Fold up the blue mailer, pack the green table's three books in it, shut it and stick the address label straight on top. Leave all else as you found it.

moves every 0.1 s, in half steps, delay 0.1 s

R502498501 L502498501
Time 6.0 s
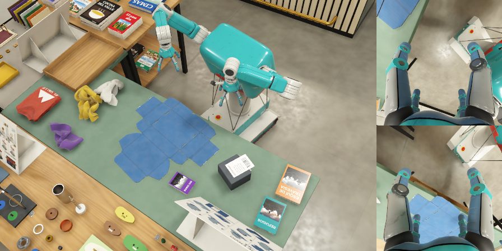C555 R443828591500600500569500428126t500427623i572500623m500572623r428500623e435797660 L523839536501600500431501573126t500573623i573500623m500427623r427500623e589807519

R501494502 L501494502
R503484503e485506494 L503484503e494502492
R503472503499500502500e478504490 L503472503e491496487
R503464503e482494489 L501466502499500502500e493486490
R503456503e491486489 L503458503e493476494
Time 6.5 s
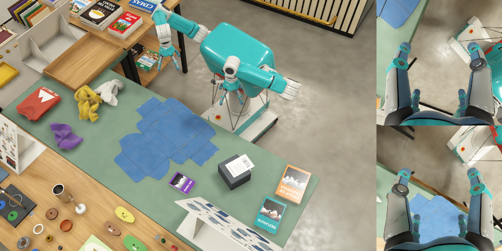C555 R443825591500600499569500428126t500427623i572500623m500572623r428500623e433798658 L523836537501600500431501573126t500573623i573500623m500427623r427500623e588807518

R501448502e495480488 L503450503e493472496
R502440501e500476485 L502440501e488468497
R504448501e501474490 L502448501e492466500
R502454501e502472494 L502452501e496464501
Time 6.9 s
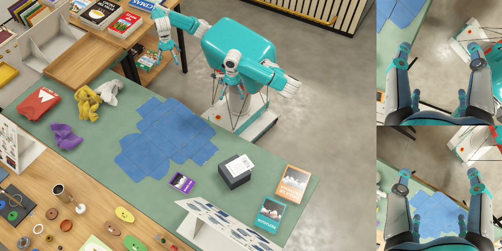C555 R444814591499600499569500428126t500427623i572500623m500572623r428500623e432793656 L524825537500600500432500573126t500573623i573500623m500427623r427500623e587801517

R501456502499500502500e503470497 L501454502e496464501
R502454501e504466499 L501454502e496464501
R502454501e506462500 L502456501e498464501
R500454500e508458502 L500456500e498464501
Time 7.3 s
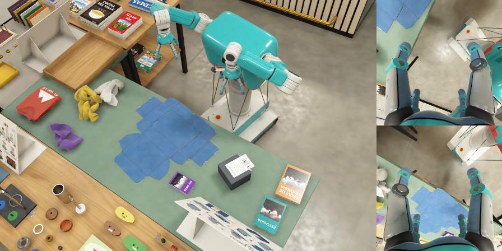C555 R444804592499600499569500428126t500427623i572500623m500572623r428500623e433786654 L524815537500600500432500573126t500573623i573500623m500427623r427500623e586793517

R499456502e508458502 L499456502e496464501
R499456502e510458503 L499456502e496464501
R502456501e510458503 L502456501e498466501
R502456501e508460500 L502456501e496466501
